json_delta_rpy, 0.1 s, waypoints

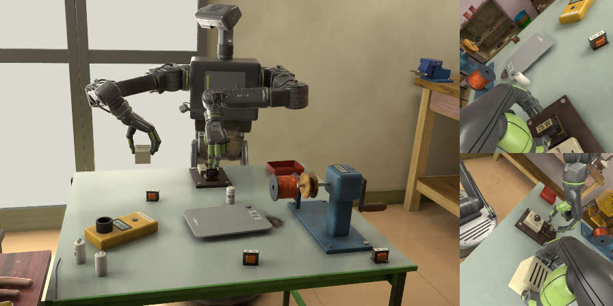R 476 -288 112, 0 0 -100, -17 99 0, 44, tips 16 19 124, 22 78 125, 4 78 125, -12 77 122, -28 74 109. L 472 -56 73, 0 0 -100, -99 -17 0, 37, tips 15 -21 124, 24 -73 126, 6 -73 125, -10 -40 66, -22 -39 60. Base. Camera 1995 -90 607, -95 6 -31, 5 100 4

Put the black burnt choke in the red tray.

{"right": {"position": {"x": -0.7, "y": -0.5, "z": 0.1}, "rotation": {"roll": 0.4, "pitch": -0.1, "yaw": -0.1}, "grip": 0.31, "thumb": {"thumb_x": 1.9, "thumb_y": 43.1, "thumb_z": -16.1}, "index": {"index_x": -1.3, "index_y": -25.4, "index_z": -6.1}, "middle": {"middle_x": 0.4, "middle_y": -14.7, "middle_z": -4.3}, "ring": {"ring_x": 0.4, "ring_y": -5.6, "ring_z": -1.0}, "little": {"little_x": 0.1, "little_y": -0.1, "little_z": 0.0}}, "left": {"position": {"x": 1.4, "y": 0.3, "z": -27.5}, "rotation": {"roll": -0.4, "pitch": 0.1, "yaw": 0.5}, "grip": 0.29, "thumb": {"thumb_x": 0.5, "thumb_y": -7.6, "thumb_z": -1.1}, "index": {"index_x": 0.0, "index_y": 4.0, "index_z": -0.5}, "middle": {"middle_x": 0.0, "middle_y": 3.5, "middle_z": -0.5}, "ring": {"ring_x": 0.0, "ring_y": 0.1, "ring_z": 0.0}, "little": {"little_x": 0.1, "little_y": -0.1, "little_z": 0.0}}, "base": {"forward": 0.4, "left": -0.4, "turn_left": 0.0}}
